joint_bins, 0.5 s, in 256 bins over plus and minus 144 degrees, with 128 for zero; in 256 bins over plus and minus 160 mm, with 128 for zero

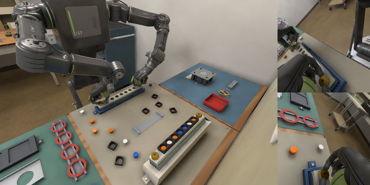R joints 79 14 -111 92 -85 99 29, 346 -105 40, 0 0 -100, -62 -79 0, 10, tips 17 29 106, 18 64 108, 7 45 62, -10 42 56, -22 42 51. L joints 73 55 -104 104 113 -50 -78, 351 169 41, 0 -1 -100, 34 94 -1, 10, tips 18 -30 106, 18 -65 108, 6 -45 63, -10 -43 56, -22 -42 51. Torso joints 468. Base. Camera 870 -289 520, -60 52 -61, 65 76 1

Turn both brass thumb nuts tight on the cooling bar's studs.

123 141 137 126 141 113 163 0 128 127 129 128 129 129 128 128 128 128 128 128 128 128 128 132 111 125 117 125 99 90 0 128 128 128 128 129 127 128 128 128 128 128 128 128 128 128 128 128 128 128
